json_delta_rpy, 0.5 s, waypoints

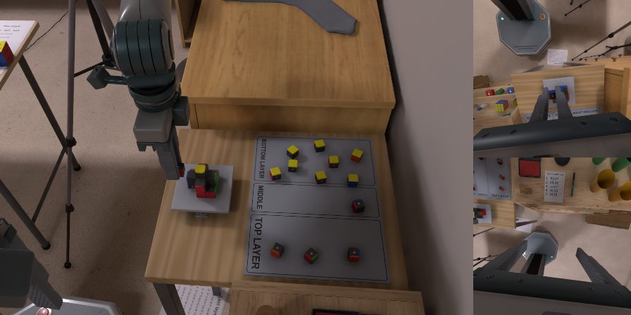R 422 -131 1197, 0 0 -100, 0 -100 0, 128. L 422 273 976, 0 0 -100, -11 99 0, 17. Base. Camera 648 -196 1603, -14 62 -77, 98 17 -5

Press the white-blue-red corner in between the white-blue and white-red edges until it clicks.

{"right": {"position": {"x": 0.1, "y": -0.1, "z": -0.2}}, "left": {"position": {"x": -2.0, "y": -0.5, "z": -46.4}, "rotation": {"roll": 0.0, "pitch": -0.2, "yaw": -1.5}, "grip": 0.07}, "base": {"forward": 0.1, "left": 0.0, "turn_left": 0.0}}
